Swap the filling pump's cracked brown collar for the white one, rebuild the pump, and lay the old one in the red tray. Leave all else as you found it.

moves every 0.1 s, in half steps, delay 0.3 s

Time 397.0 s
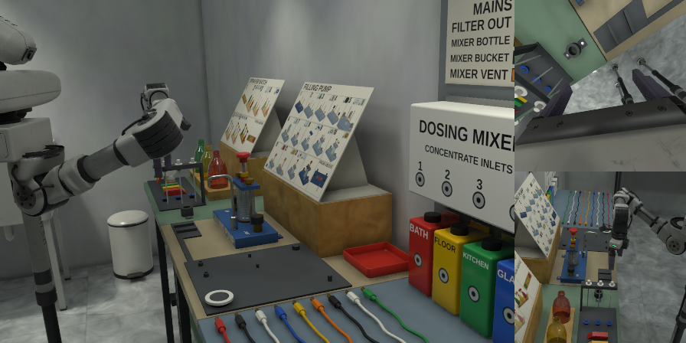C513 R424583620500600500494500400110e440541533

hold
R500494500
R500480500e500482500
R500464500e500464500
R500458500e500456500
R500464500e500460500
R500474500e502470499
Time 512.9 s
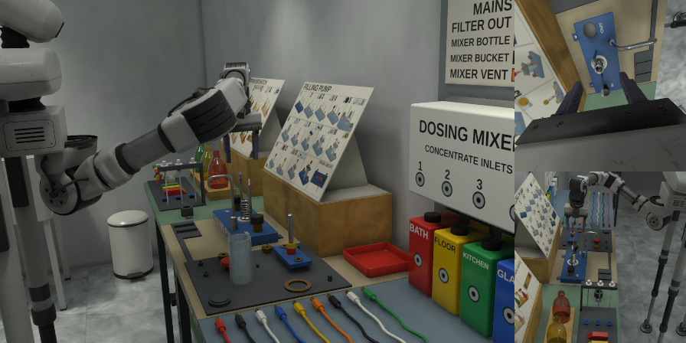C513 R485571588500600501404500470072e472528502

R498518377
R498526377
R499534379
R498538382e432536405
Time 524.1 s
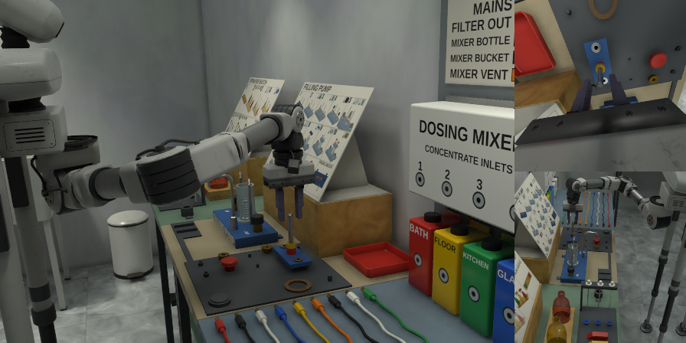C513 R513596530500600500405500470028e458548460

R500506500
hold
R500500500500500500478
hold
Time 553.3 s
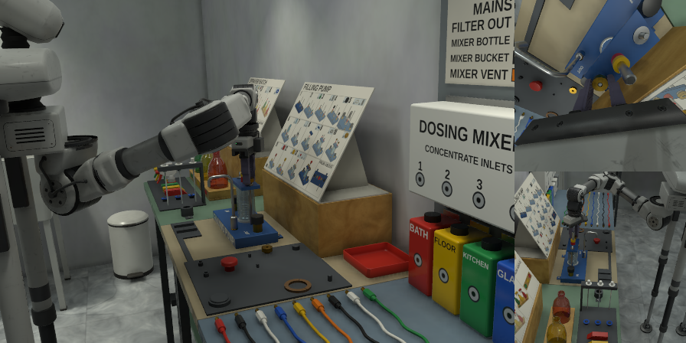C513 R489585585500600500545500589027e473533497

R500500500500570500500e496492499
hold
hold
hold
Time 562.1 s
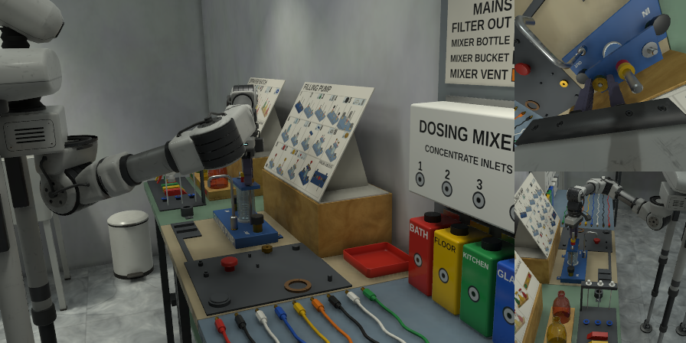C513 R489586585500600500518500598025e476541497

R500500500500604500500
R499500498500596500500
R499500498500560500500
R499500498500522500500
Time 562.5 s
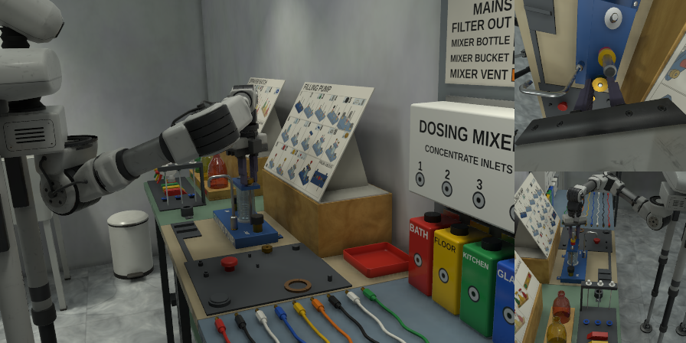C513 R489586585500600500582500558025e474534497

hold
hold
R499500498500500500511
hold
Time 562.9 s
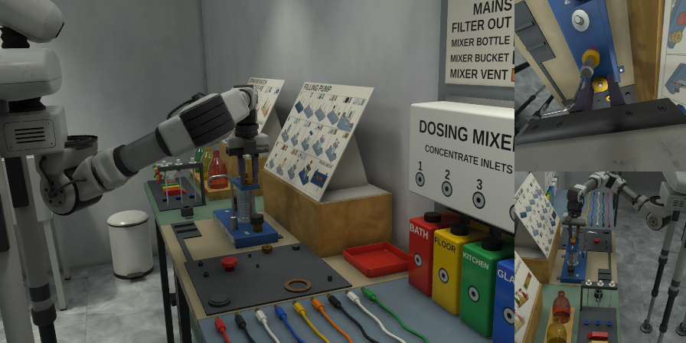C513 R489586585500600500597500524025e472530497

hold
hold
hold
hold
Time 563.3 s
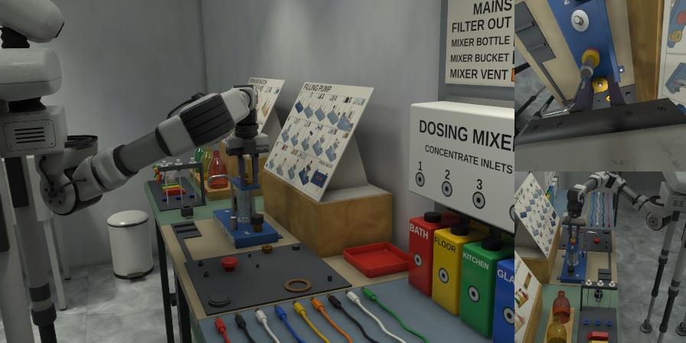C513 R489586585500600500597500524025e472530497

hold
hold
R501496502500496500500
R500476500500484500500
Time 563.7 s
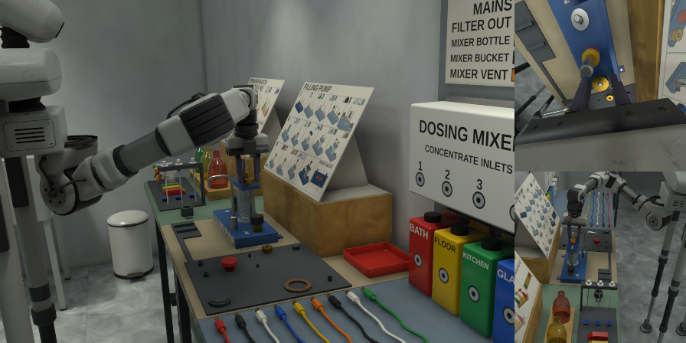C513 R489586585500600500597500524036e472530497

R499456498500470500500
R503444486500450500500
R509444471500430500500e498508484
R514462450500414500500e500524466
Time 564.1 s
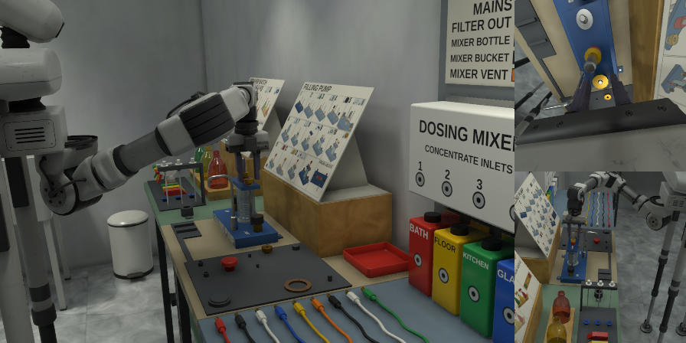C513 R489582585500600500595500532036e472529497

R517484434498404501510e499538449
R519508427498398501500
R517526430500394500500e489540440
R516546439500390500500e484530442
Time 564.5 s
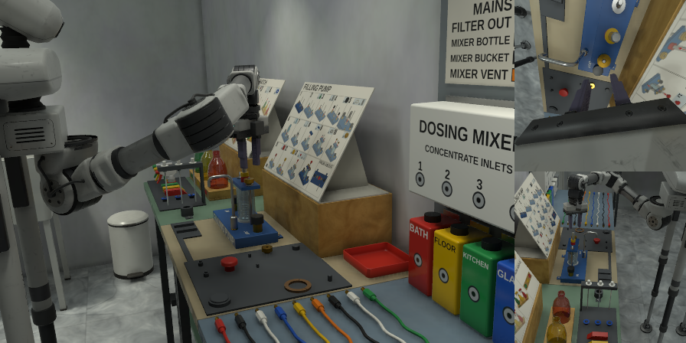C513 R491572577500600500564500577036e471531492

R515562446500390500500e482524451
R514576455500390500500e486536456
R510580458500388500500
R511582460500388500500
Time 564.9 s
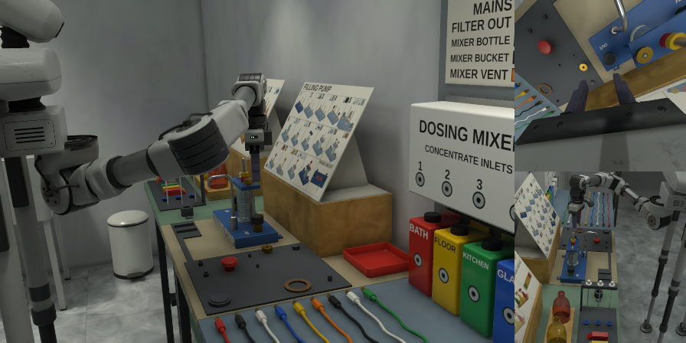C513 R495580563500600500490500599046e469539480

R511582460500390500500
R510582462500394500500
R507582468500402500500
R506568481500428500500
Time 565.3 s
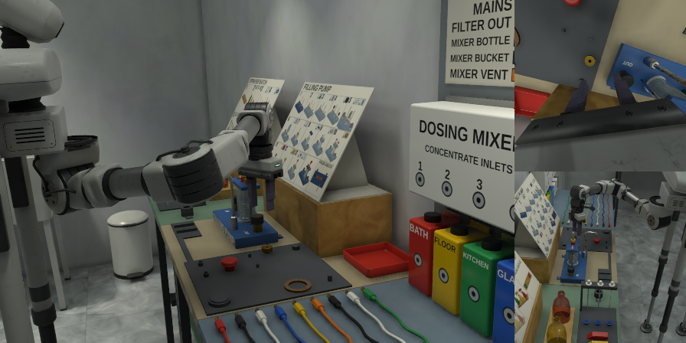C513 R497597554500600500420500559046e467551471

R503548490499456498500
R501524497499480498500
R500508500500494500500
hold
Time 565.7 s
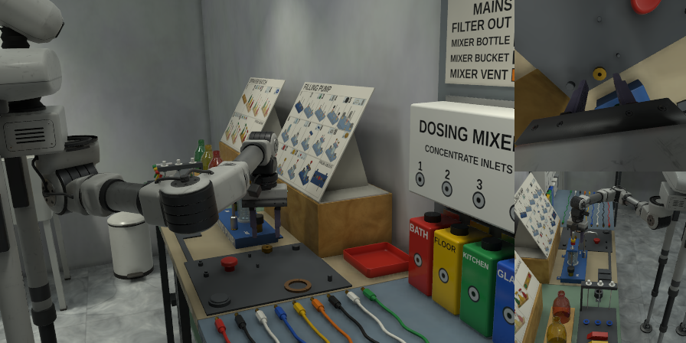C513 R499613548500600500400500501046e464563465

hold
hold
hold
hold
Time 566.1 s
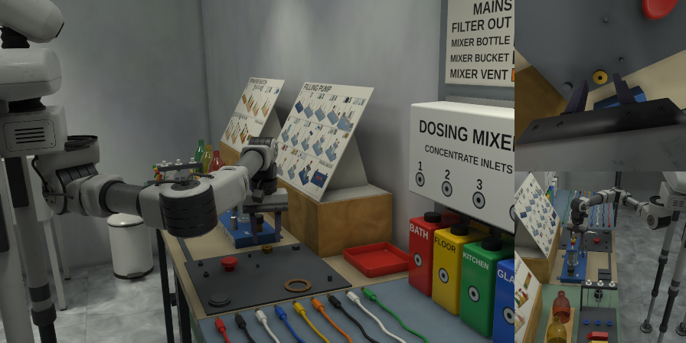C513 R499615548500600500400500495046e464565465

R500516500500488500490
R499530498500478500500
R499532498500484500500
R500524500
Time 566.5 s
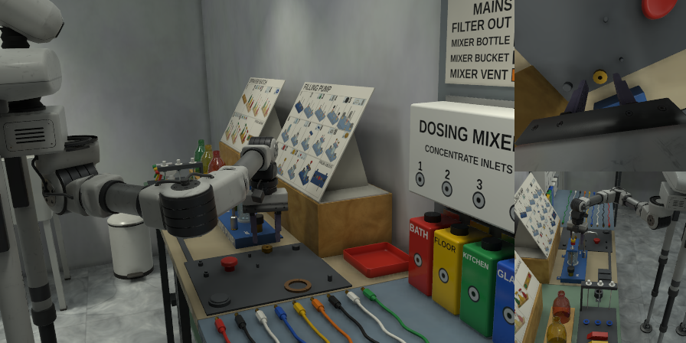C513 R499615548500600500400500495046e464565465

R500514500
R500506500
hold
R500500500500500500464
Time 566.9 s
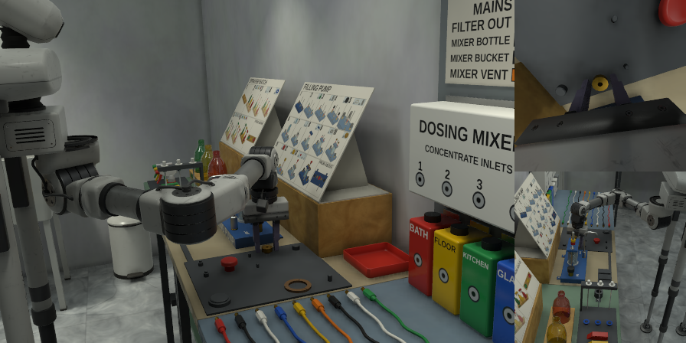C513 R499621548500600500401500485036e464568465

hold
hold
hold
hold
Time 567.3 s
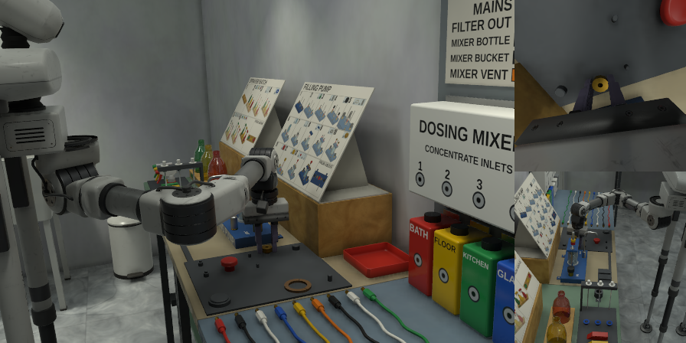C513 R499622548500600500401500485026e464568465

hold
R500476500500490500500
R499450503500478500500
R497418510500458500500
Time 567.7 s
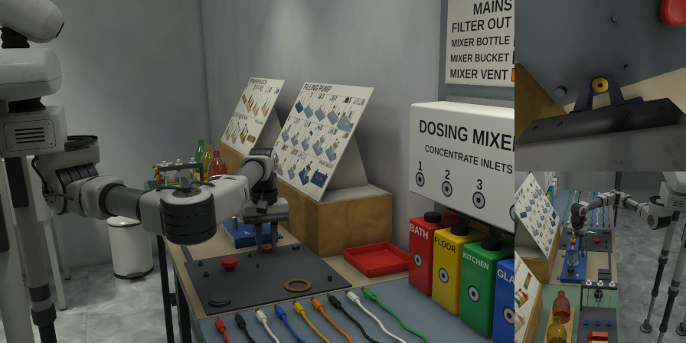C513 R499622548500600500401500485026e464568465

R495398517500440500500
R493386528500422500500e509418524
R489386540500410500500e508402535
R487386547500404500500e510410545
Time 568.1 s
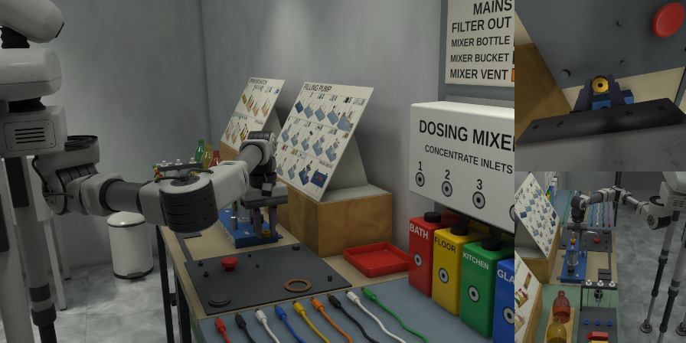C513 R498609549500600500407500463026e464563466

R485390552501398502500e513430553
R484400561499394503500e513436561
R481414573500392500500e519452572
R476432587500392500500
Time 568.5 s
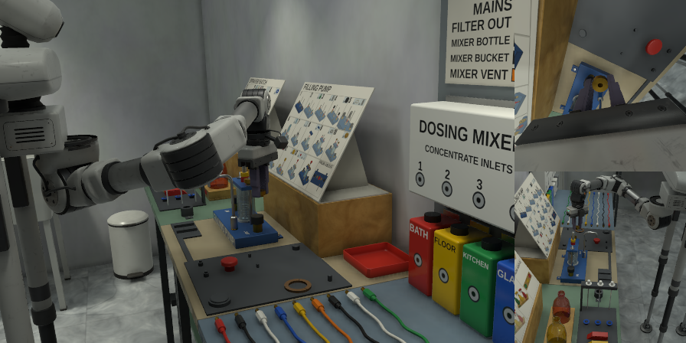C513 R496584558500600500451500413026e466544473

R473452597500392500500
R471474608500394500500
R468488613501398497500
R469496604501408497500
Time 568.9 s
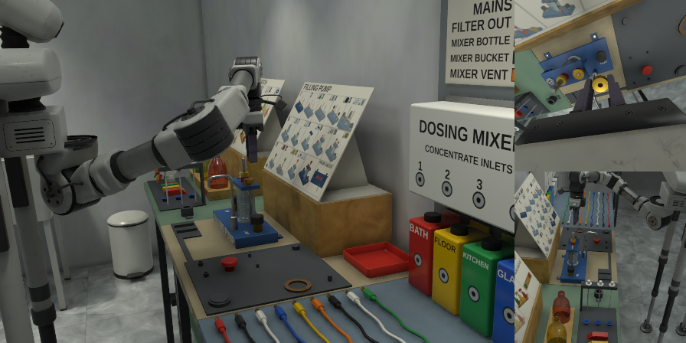C513 R492566574499600500530500404026e471535488

R475500590500422500500
R480514569500436500500
R486528550502446499500e503506537
R493536528502460499500e498492511
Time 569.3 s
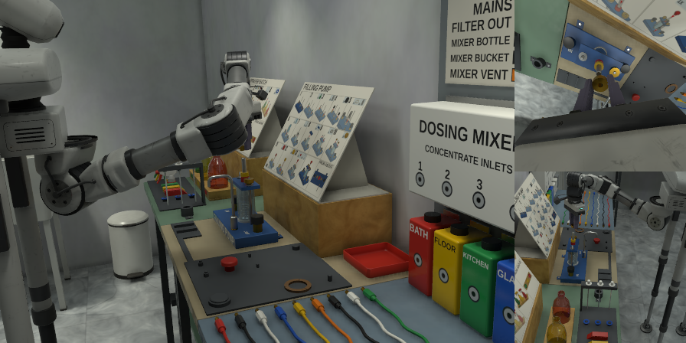C513 R485564597500600500586500448026e477536511

R497536510500476500500e499498496
R498522501500490500500
R500508500
hold
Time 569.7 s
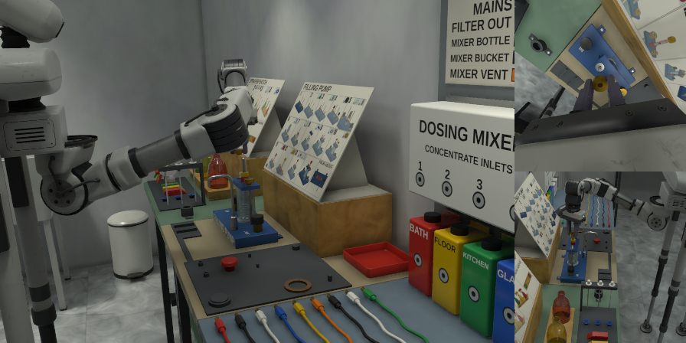C513 R483570607500600500598500482026e478537521

hold
hold
hold
hold
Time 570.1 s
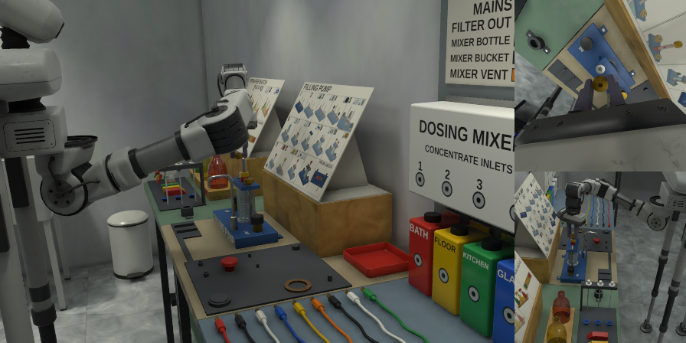C513 R483572607500600500599500484026e478538520

R500516500
R500532500
R502542499501502502500
R502540499
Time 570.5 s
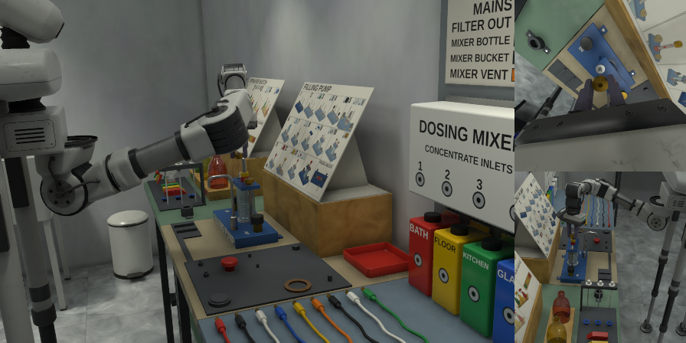C513 R483572607500600500599500484026e478538520

R500532500500502500500
R499522498
R500516500
R500514500
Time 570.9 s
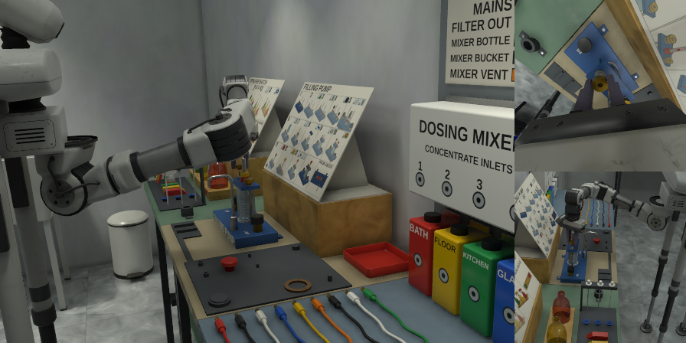C513 R483581607499600500599501483026e479542519

R500510500
hold
hold
R502498499500550500500
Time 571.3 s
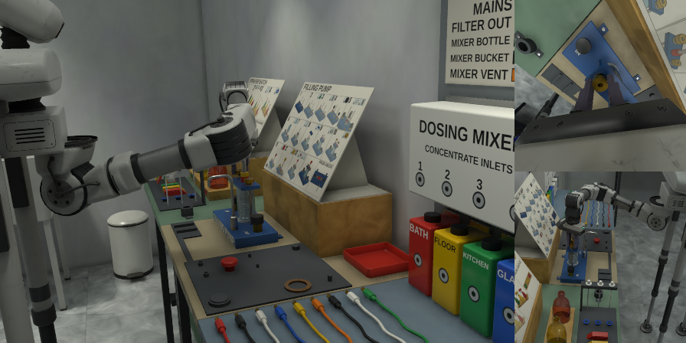C513 R483585607500600500598500483025e480544519

R502498499500598500500
R502498499500616500500
R502500499500620500500
R502500499500620500500
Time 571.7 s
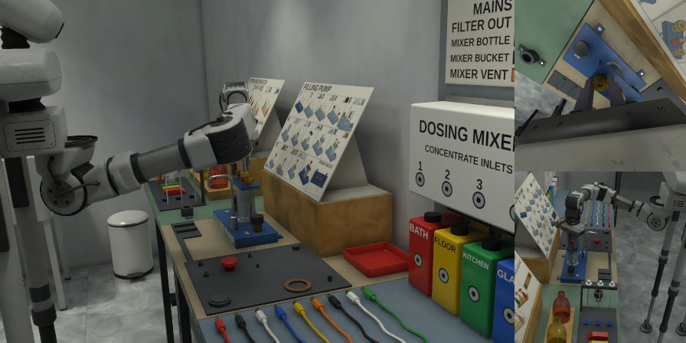C513 R482585607500600500591500459025e480543519

R502500499500620500500
R502500499500620500500
R501500497500620500500
R501500497500620500500e497490499
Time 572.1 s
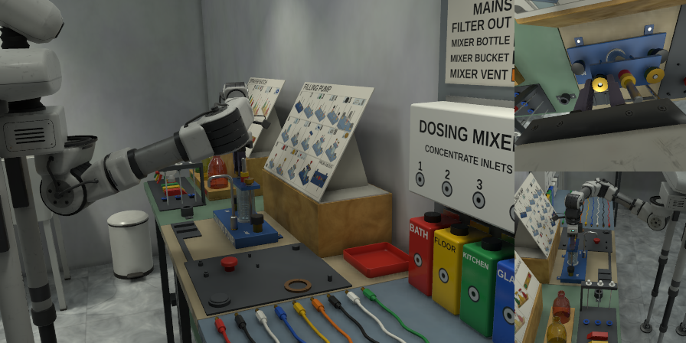C513 R482585607500600500527500404025e478538518

R501500497500620500500
R502498499500620500500e503506501
R501500497500620500500e503506501
R501498497500618500500
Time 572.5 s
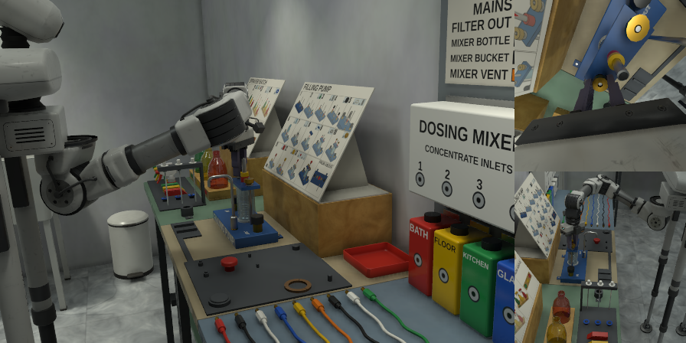C513 R482585607500600500442500418025e476533517

R501498497498618501500e501502502
R501498497498620501500
R501498497500620500500e503506501
R501498497500618500500
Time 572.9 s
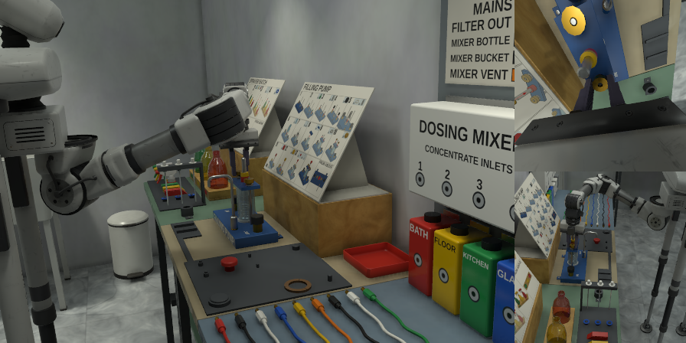C513 R483585607500600501400500493025e476532517

R501498497498618501500e498494501
R501498497500618500500e501504502
R501498497500618500500
R501498497501618502500e503506501
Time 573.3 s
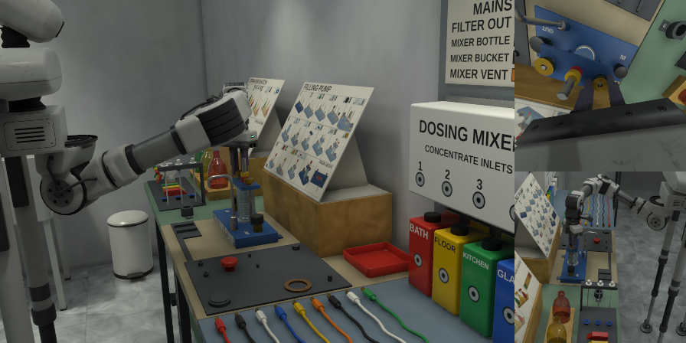C513 R483585607500600500432500573025e476533517

R501498497501620502500e502504499
R501498497500620500500e500500500
R501498497500618500500e500500500
R501498497500618500500
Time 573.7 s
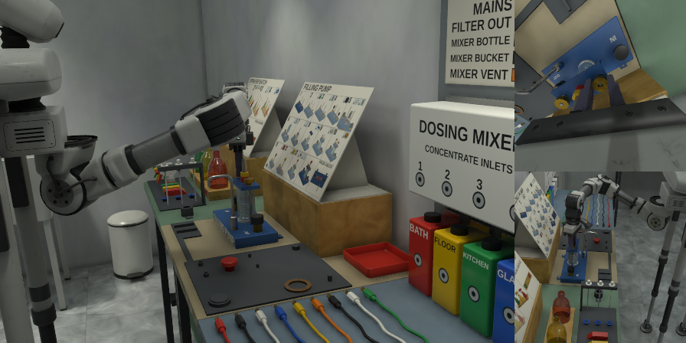C513 R483585607500600500513500599025e476533517

R501498497500612500511e491478499
R501498497500570500500
R501498497500526500500
hold
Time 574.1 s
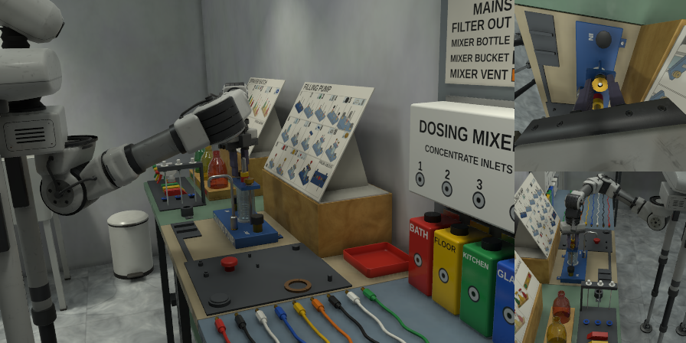C513 R483585607500600500585500553025e476532517

R500500500
hold
hold
hold
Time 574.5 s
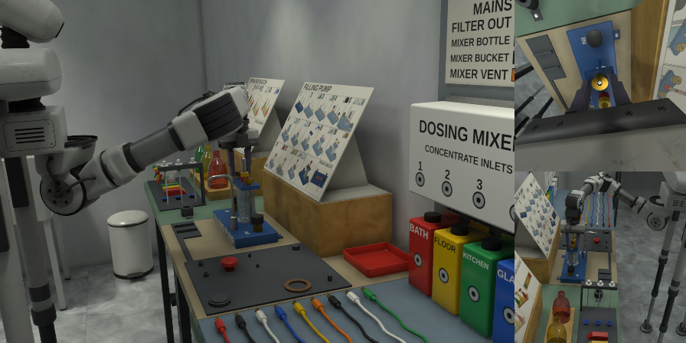C513 R483585606500600500594500534036e475530517

R500500500500450500500
R500500500500400500500
R500500500500382500500
R499500503500382500500
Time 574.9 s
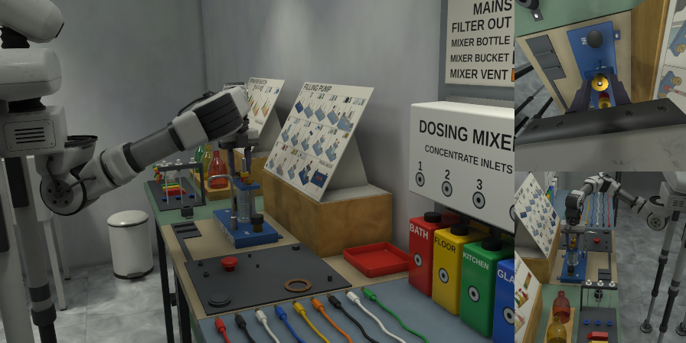C513 R483585606500600500593500538036e475530517

R500500500500382500500
R500500500500382500500
R500500500499382498500
R500500500499382498500
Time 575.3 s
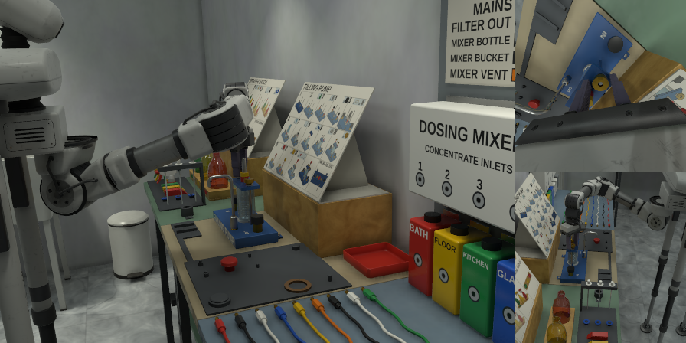C513 R483585607500600500531500595036e478536517

R500500500500382500500
R500500500500382500500e502506499
R500500500500382500500e500498500
R500500500500382500500
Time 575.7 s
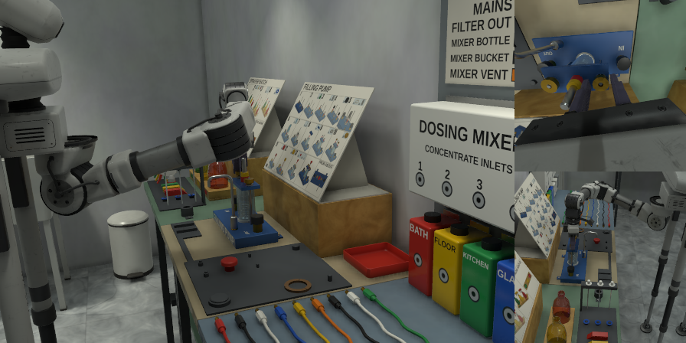C513 R483585607500600500446500584036e479542518

R500500500500382500500e499498498
R500500500500382500500e497492499
R500500500500380500500
R500500500500380500500e500500500
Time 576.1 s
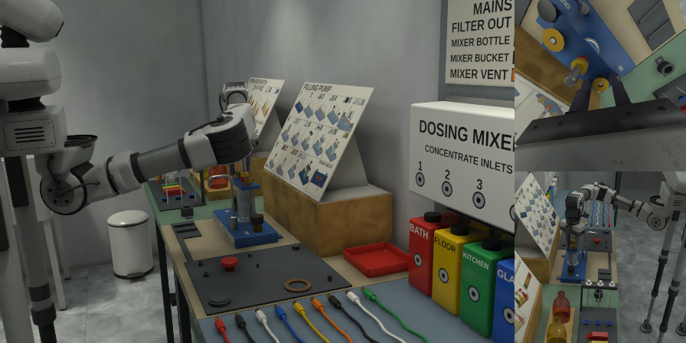C513 R483585607500600500401500511036e480544518

R500500500500382500500e497490499
R500500500500382500500
R500500500500382500500e503510501
R500500500500382500500e498492501
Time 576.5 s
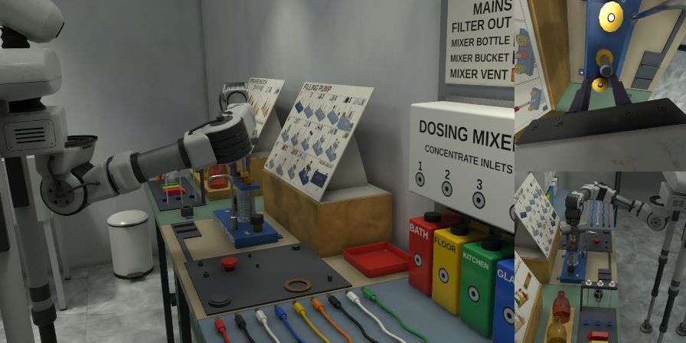C513 R483585607500600500429500430036e480543518

R500500500500382500500
R500500500500382500500e503510501
R502502499500382500500e498492501
R500500500500382500500
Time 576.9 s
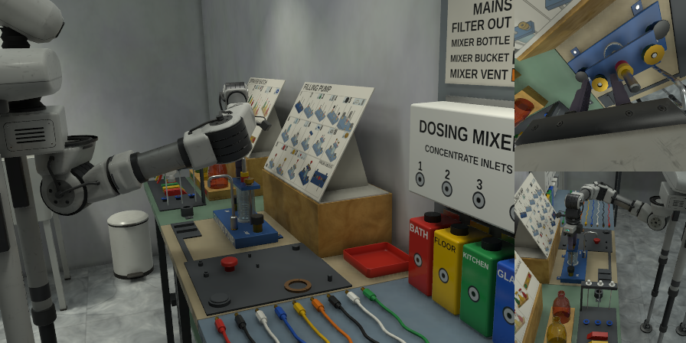C513 R483585607500600500509500400036e480543518

R500498500500382500500e502508499
R500500500500390500464
R500500500500432500500
R500500500500486500500
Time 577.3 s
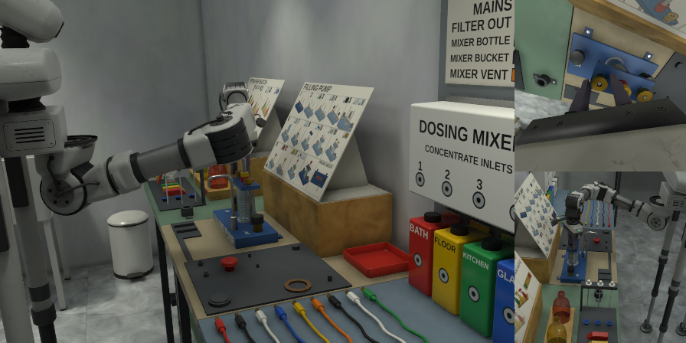C513 R483585607500600500583500444036e480543518

R500500500500548500500
R502500499499594498500
R502500499500616500500
R502500499500620500500
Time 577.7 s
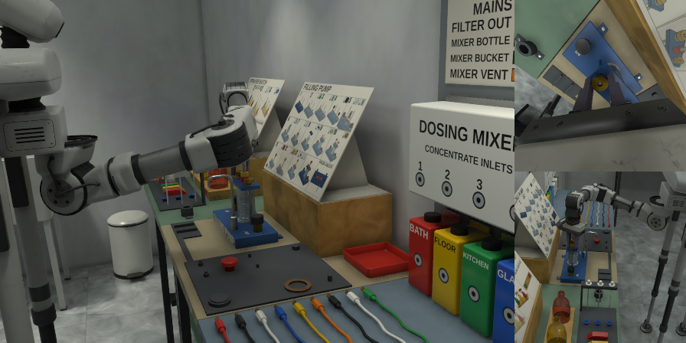C513 R482585607500600500597500475027e480545519

R502500499500620500500
R502502499500620500500
R502502499500620500500
R504502499500620500500
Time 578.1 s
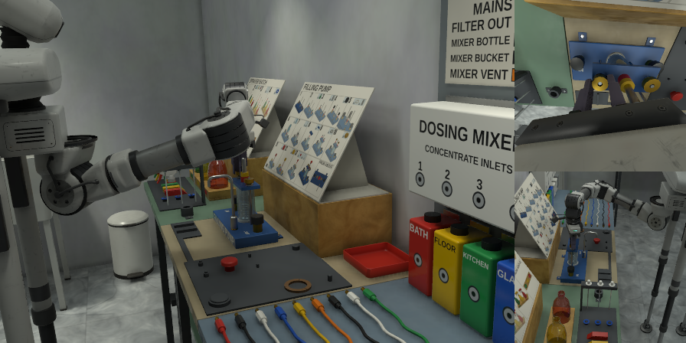C513 R482585607500600500547500411026e479541518

R504502499500620500500
R504502499500620500500e497494499
R503502497500620500500
R503502497500620500500e500500500
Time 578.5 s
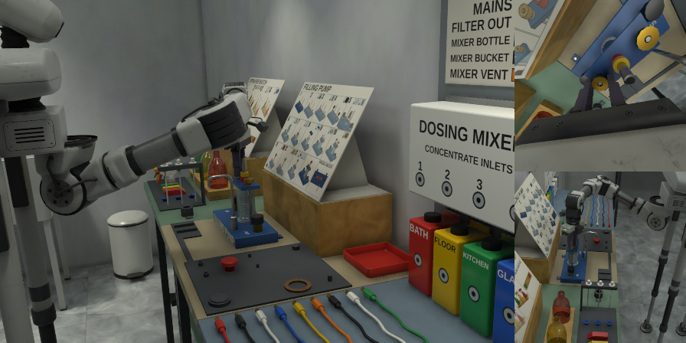C513 R482585607500600500461500408026e477535517

R501502497498620501500e503504501
R501502497498620501500e500500500
R501502497498620501500e502506499
R501502496498620501500
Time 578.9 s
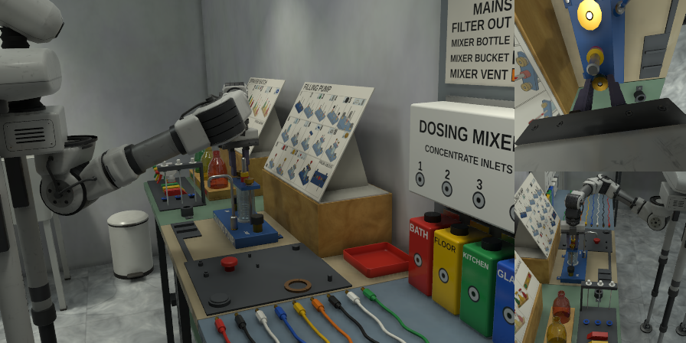C513 R482585607500600501404500472026e476533517

R501502496500620500500e501502497
R501502496500620500500e502504499
R499502498499620503500e500502500
R499502498499620503500e501504502
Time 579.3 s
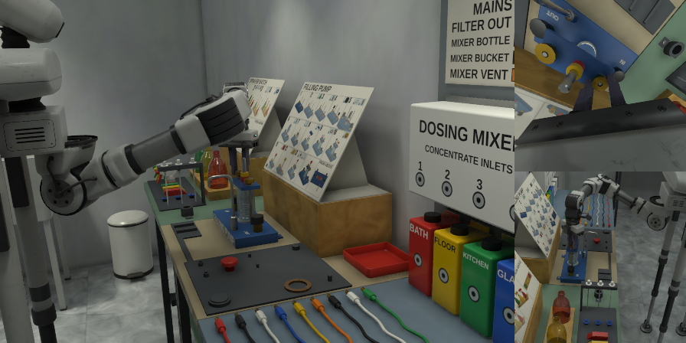C513 R483585607500600500417500556026e476533517

R499502498498620501500
R499502498500618500500e502502499
R499502498500618500500e504506499
R499502498501618502500e500498500
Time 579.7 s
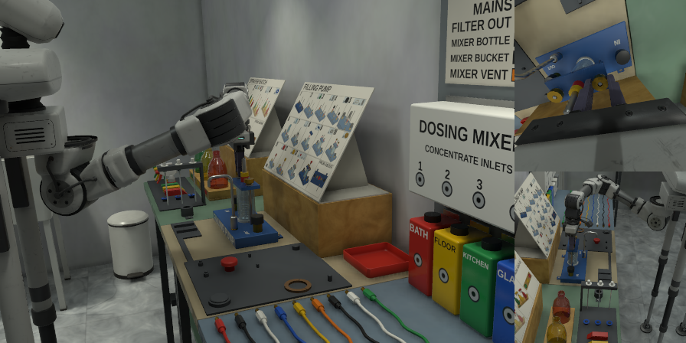C513 R483585607500600500492500600026e476533517

R499500498500618500500e500502500
R500500500500610500510
R500500500500570500500
hold
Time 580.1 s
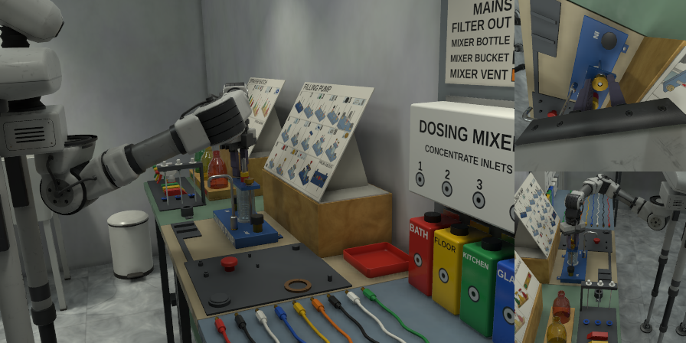C513 R483585607500600500572500570026e476533517

hold
R500500500500500500500
hold
hold
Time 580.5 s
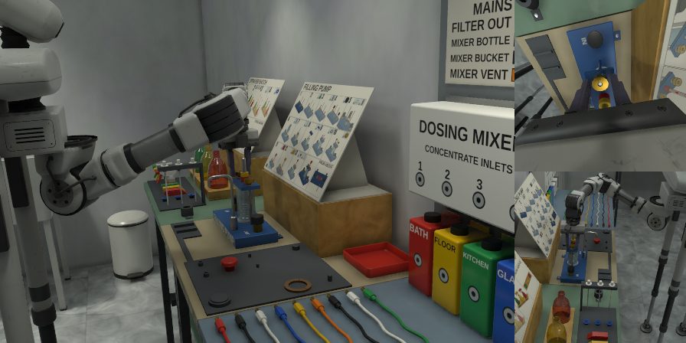C513 R483585607500600500594500534036e476531517

R500500500500450500500
R500500500500402500500
R500502500500382500500e514538503
R500500500500382500500
